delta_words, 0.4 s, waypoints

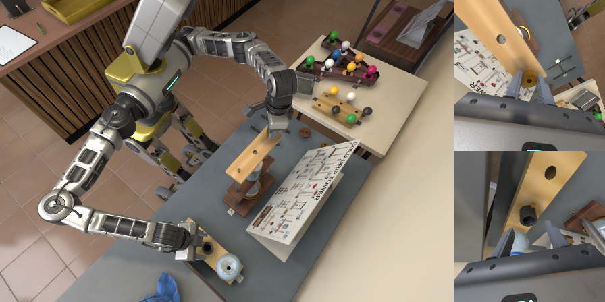R -102 902 132, 42 91 -1, 3 0 100, 63. L 126 651 436, 0 100 0, -4 0 100, 29. Base. Camera 1729, -2 87 49, 100 2 0

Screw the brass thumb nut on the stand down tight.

R right 0 L up 1 cw 32 close 8
